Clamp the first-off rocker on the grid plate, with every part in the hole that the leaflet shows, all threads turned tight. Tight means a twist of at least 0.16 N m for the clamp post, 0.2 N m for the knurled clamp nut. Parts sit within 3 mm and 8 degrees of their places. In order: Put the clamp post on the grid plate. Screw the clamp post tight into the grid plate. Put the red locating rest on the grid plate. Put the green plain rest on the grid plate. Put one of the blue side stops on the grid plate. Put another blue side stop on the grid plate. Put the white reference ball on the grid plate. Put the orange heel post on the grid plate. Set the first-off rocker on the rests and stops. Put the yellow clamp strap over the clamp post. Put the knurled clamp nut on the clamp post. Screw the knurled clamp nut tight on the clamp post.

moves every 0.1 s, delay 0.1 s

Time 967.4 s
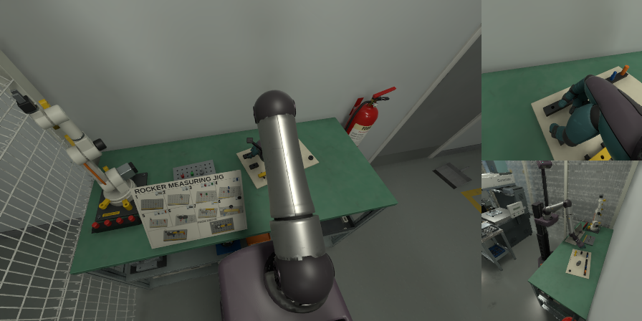C554 R519706413452585522542500591018t515523624i515570626m506543574r490540566l479539560e523583342 E489553

R546499523498523497500e489508502
R545499524498523496500e486511502
R544499525497522496500e484514503
R543499527496522495500
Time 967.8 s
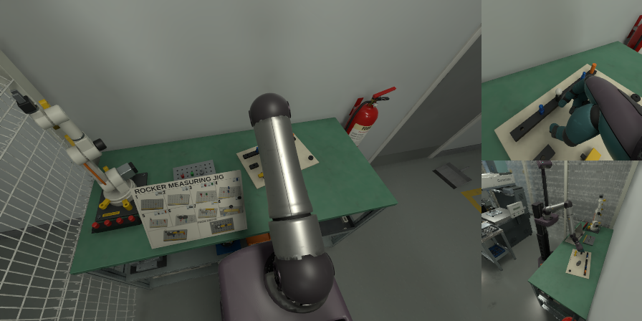C554 R536706422463587532565500576018t515523624i515570626m506543574r490540566l479539560e519586343 E489553

R543499528496522495500
R542499529495522495500
R542499529494522496500
R542501531494522496500
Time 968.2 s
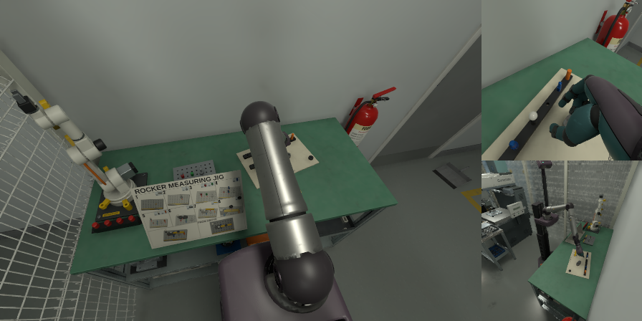C554 R551706432476591534583501556018t515523624i515570626m506543574r490540566l479539560e515595345 E489553

R543506533494521496500
R540515534495517497500
R534523533496513498500
R522526525
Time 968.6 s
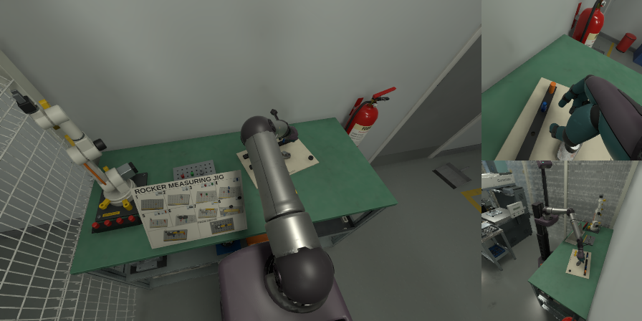C554 R566711444486594532593501537018t515523624i515570626m506543574r490540566l479539560e518612349 E489553

R511524516
R504515507
hold
hold
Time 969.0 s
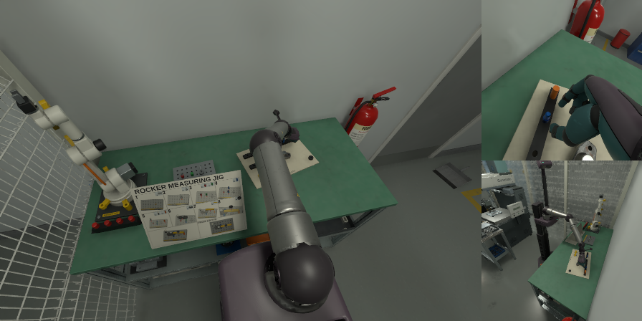C554 R568717449488594532594501534018t515523624i515570626m506543574r490540566l479539560e522623350 E489553

hold
R498505502t500504500i499497500
R497511505501500499500i500495499r500500499l500500499
R496517507i500497500r499500500
R496518508t501504499i501495499r500500499
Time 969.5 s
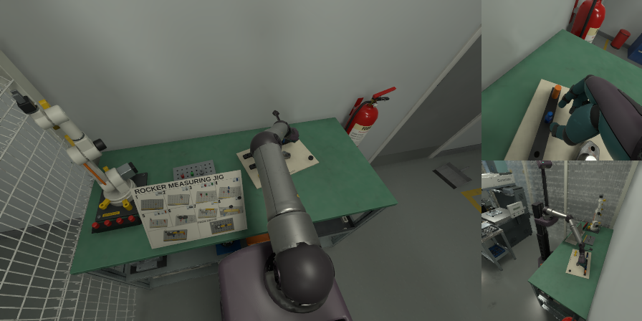C554 R568720450488594532594500534014t515526624i515567625m506543574r490540566l479539559e523628350 E489553

R497515506t500503500i500497500r500500501
R499511503t500503500i500496500l500500501
R499506501t500502501
Rt500503500i500496500
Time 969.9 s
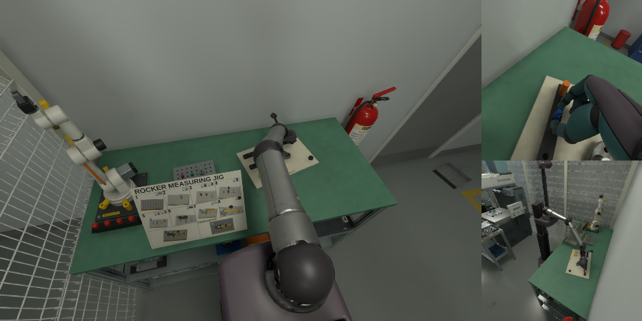C554 R567725452489594533594499534009t515530624i516564625m506543574r490540566l479539560e526634349 E489553

Rt500503500i500496500
Rt500504500i500496500r500500499
Rt500504500i500496500
Rt500504500i500496500
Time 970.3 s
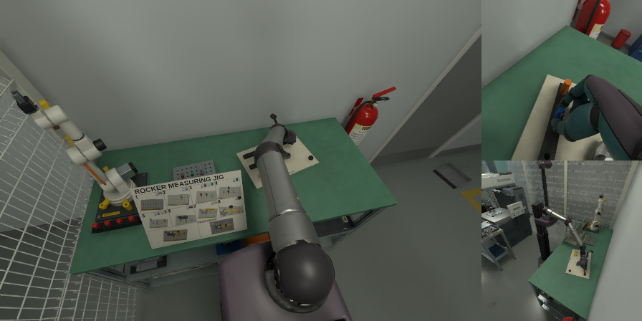C554 R566725452489594533594499534004t515533624i516560626m506543574r490540566l478539560e526635349 E489553

Rt500503499i500496499l500500499
Rt501508497i502492497m500500498r500500498l501500498
Rt501512496i502488495m500500497r500500497l501500497
Rr500500497
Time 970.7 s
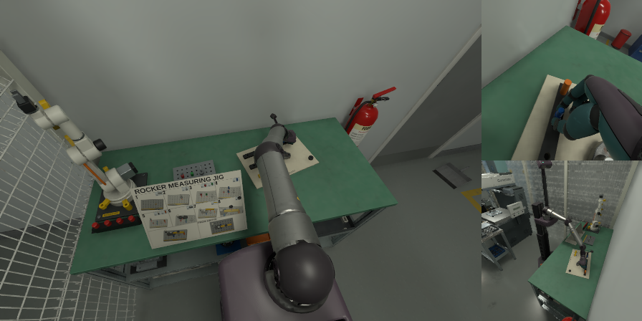C554 R566725452489594533594499534002t515534624i516558625m506543573r490540565l479539559e526635349 E489553

Rt501513496i502488496m500500497r500500497l501500497
Rm500500497r500500497
Ri502489496m500500497r500500497l501501498
Ri501488496m500500497r500500497l500500498
